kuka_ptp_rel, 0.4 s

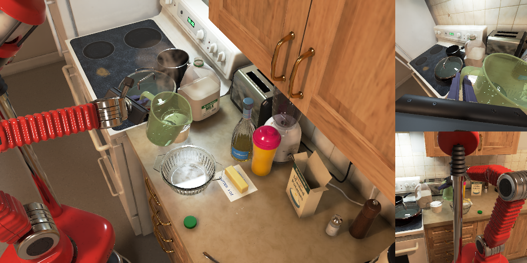R joints -52 -20 125 -125 -41 -48, 190 462 275, -4 83 -56, 92 -18 -34, 9. Camera 662 -378 1137, -21 65 -73, 95 31 0

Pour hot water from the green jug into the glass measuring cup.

PTP_REL {A1 9.91, A2 0.16, A3 2.61, A4 -1.02, A5 2.92, A6 -11.02}
GRIP(0.0)
